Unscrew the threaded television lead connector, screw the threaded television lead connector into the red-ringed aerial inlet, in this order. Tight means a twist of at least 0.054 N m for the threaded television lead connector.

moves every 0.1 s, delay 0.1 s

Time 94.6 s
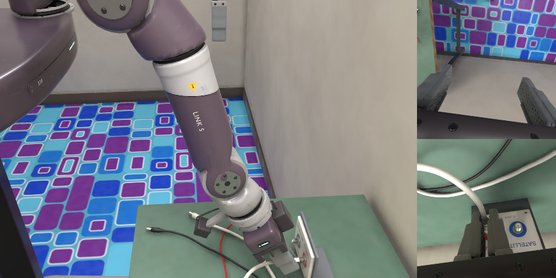C534 R531641366550587504493499600011e475528368 L504577469500600500503500600094e451474474

R501498502527501501500
R501498503531501501500
R501498503533501501500
R501497503534501502500
R500497502529501502500
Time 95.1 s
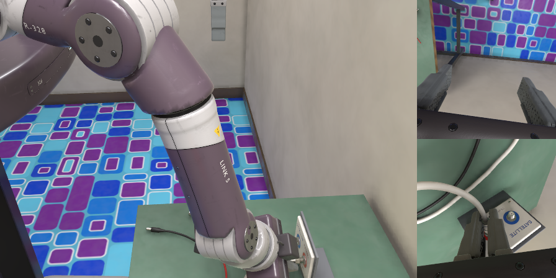C534 R531640367547574549493448585011e476536350 L504577469501600500503500600094e451474474

R499498502522501501500
R499498501513501500500
R499499501505501500500
R499499500
hold
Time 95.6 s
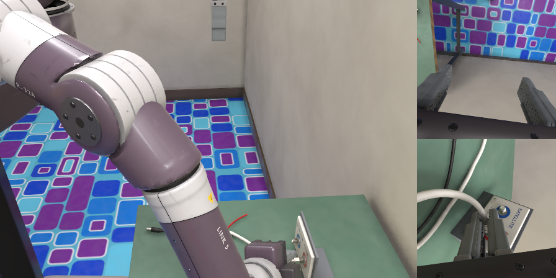C534 R531640368545553572495421561011e472551343 L504577469501600500503500600094e451474474

hold
R500500500490501499508
R501500499478501498500
R502501498466500498500
R501501498459500498500
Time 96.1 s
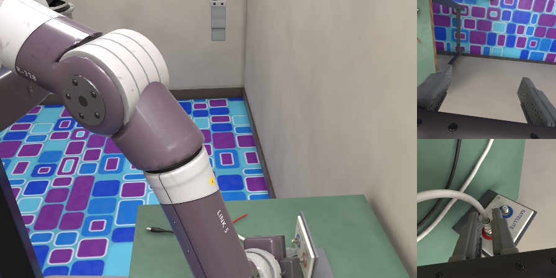C534 R532640367547563562495432573019e474544345 L504577469501600500503500600094e451474474

R498499499462500499500
R497499499468500500500
R498499498471500499500
R498499498474500499500
R498499499478500500500e485504530 Le501500500
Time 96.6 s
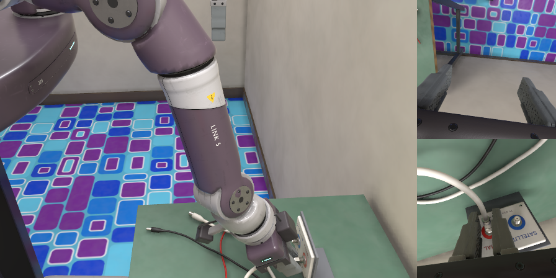C534 R532640366550585513493488599019e477528363 L504577470500600500503500600094e451474474

R499499500482500500500
R499499500483500499500
R499499499482501499500
R499499497477501499500
R499499496466500498500
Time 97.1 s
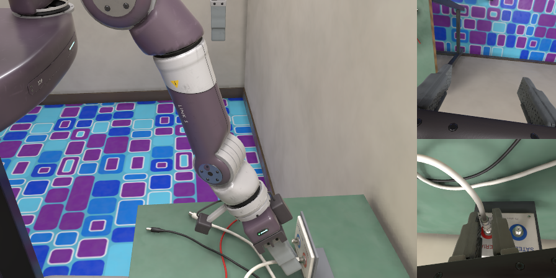C534 R532640366552584484493523597019e474529376 L504577470500600500503500600094e451474474

R498498496457501498500
R497497496453501498500
R496496497456501498500
R496496498464501498500
R497496499474501498496
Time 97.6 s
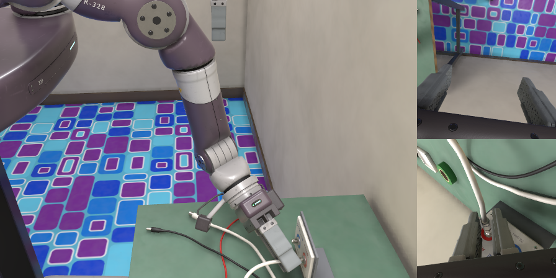C534 R533640364555551434495581558019e478546397 L504577470501600500503500600094e451474474

R498497499486500498500
hold
R499499500499500499496
hold
R499499500500500500497
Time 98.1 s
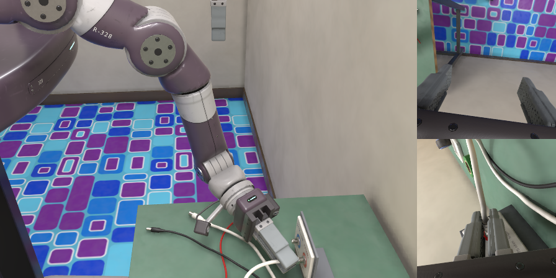C534 R532639364555532423497593537011e476557401 L504577470501600500503500600094e451474474

hold
hold
R499499500503500500500
R499500500510500500500
R500500501519500501500
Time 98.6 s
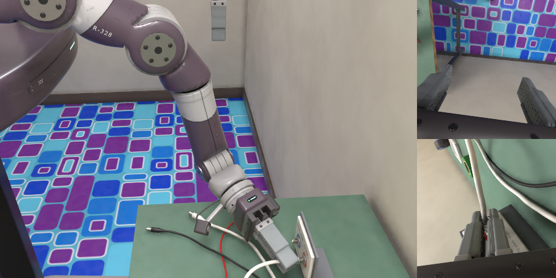C534 R532639364555538425497590543011e477553401 L504577470500600500503500600094e451474474

R500501501527500501500
R500501502532500501500
R501501502534500501500
R501500503534500501500
R502500503534501501500
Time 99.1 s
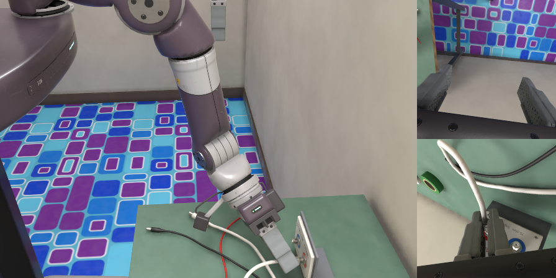C534 R532640365553575460493550586011e478533386 L504577469501600500503500600094e451474474

R502499503531501501500
R501499503523501501500
R501498502516501501500
R501498502513500500500
R501498501513500500500
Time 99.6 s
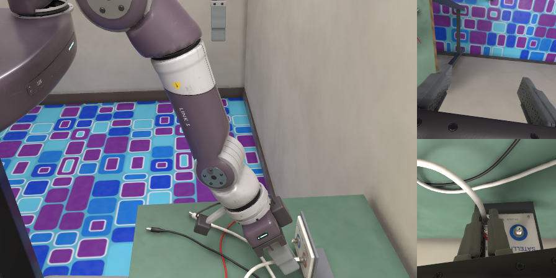C534 R531641366550586493493512599011e472529374 L504577469500600500503500600094e451474474

R501498501516501500500
R502498502520501500500
R502498502523501501500
R502498503527501501500
R502498503531501500500
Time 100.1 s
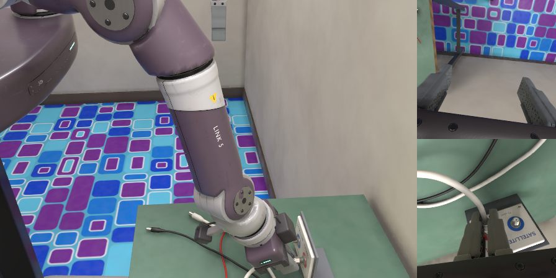C534 R531641366548584525493475597011e477528361 L504577469501600500503500600094e451474474

R501497503534501501500
R501497503534501501500
R500497502529501501500
R500497502522501501500
R499498501512501500500
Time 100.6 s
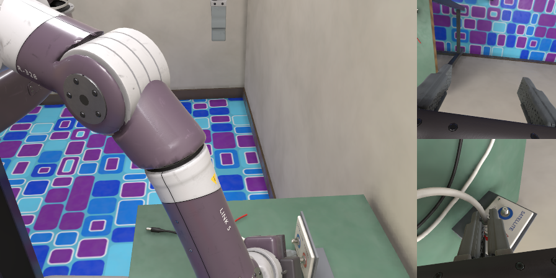C534 R531640368544556570495424564011e473549343 L504577469501600500503500600094e451474474

R499498500504501500500
R499499500
hold
R499499500500501499508
R500499500493501499500
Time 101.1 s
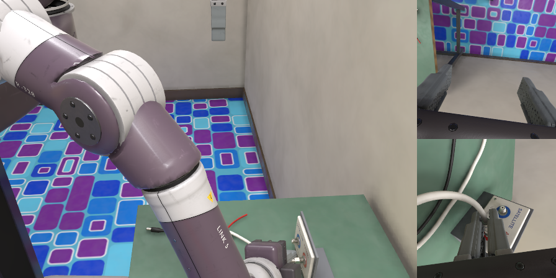C534 R531640368545554572496421561011e472551343 L504577470501600500503500600094e451474474

R501500499483501499500
R501500500472500498500
R501500499461500497500
R500500499460500498500
R498499499465500500500
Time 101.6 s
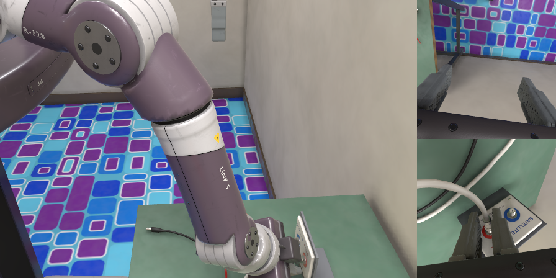C534 R532640367549577540493457590019e476535350 L504577469500600500503500600094e451474474

R499499498469500500500
R498499498473500499500
R498499499479500499500e484504530 Le501500500
R499499499483501500500
R499499500485501499500
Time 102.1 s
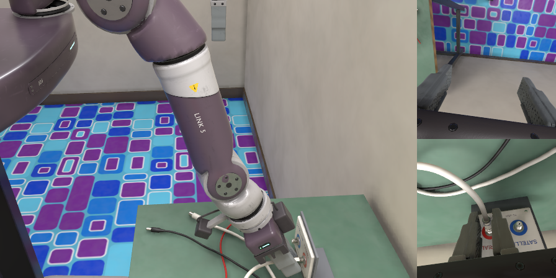C534 R532640366550586500493504600019e474528369 L504577469500600500503500600094e451474474

R500499501486500499500
R500499499486500499500
R499499497484500499500
R499499497473500498500
R499498496461500498500
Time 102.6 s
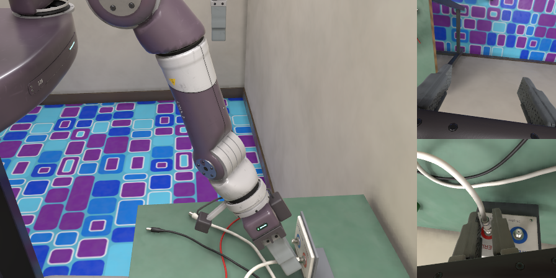C534 R532640365553582476493532594019e473530378 L504577469501600500503500600094e451474474

R498497496454501498500
R497496497453501498500
R497496498460501497500
R497496499470501497496
R498497499482500498500
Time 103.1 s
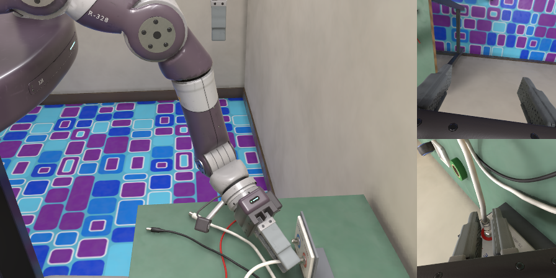C534 R532639364555541427496588547018e477549399 L504577470501600500503500600094e451474474

R499498499493500499496
R500498500
R500499500500500499497
hold
hold
R500499501507499500500
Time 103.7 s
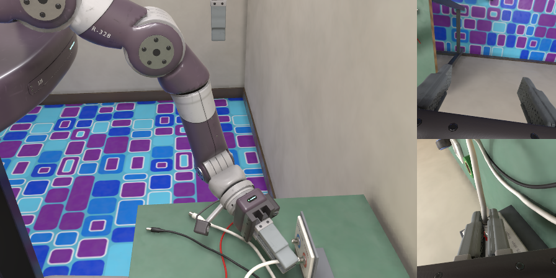C534 R532639364555533423497593538011e476557401 L504577470501600500503500600094e451474474

R500500501515499500500
R500501501524500500500
R501501502531500501500
R501501502534500502500
R501500503534500501500
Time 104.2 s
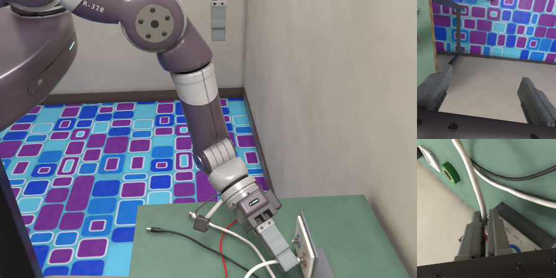C534 R532640364554558439495575566011e478542395 L504577469500600500503500600094e451474474

R502500503534501501500
R502499504533501501500
R502499503525501501500
R502498502516501501500e485501483 Le501500500
R501498502512501500500
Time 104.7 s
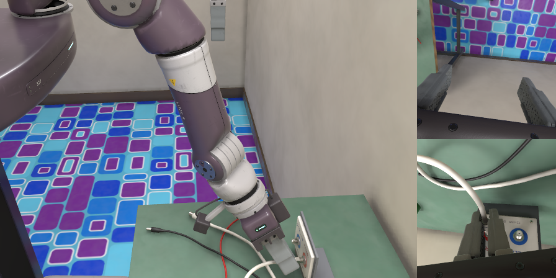C534 R531641365551584483493524597011e474530377 L503577469501600500503500600094e451474474

R502498502511500499500e489504489
R502498501510500500500
R501498500511501500500
R502498501516501500500
R502498502523500500500
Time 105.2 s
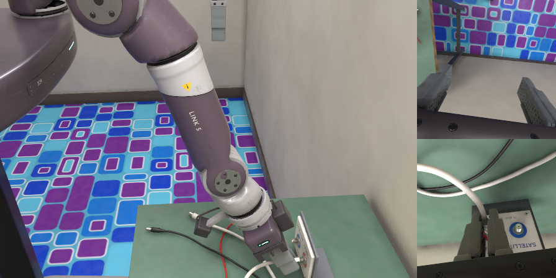C534 R531641366550587502493502600011e472529370 L504577469501600500503500600094e451474474

R502498503528500500500
R502498503532501501500
R502497503533501501500
R501497503533502501500
R500497502531502502500
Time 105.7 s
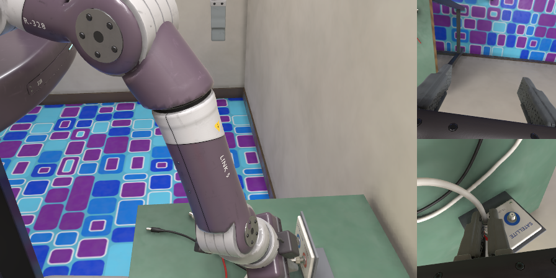C534 R531640367546575547493451587011e476535351 L504577469501600500503500600094e451474474

R500497502525501501500
R500497501516501501500
R500498500507501500500
hold
hold
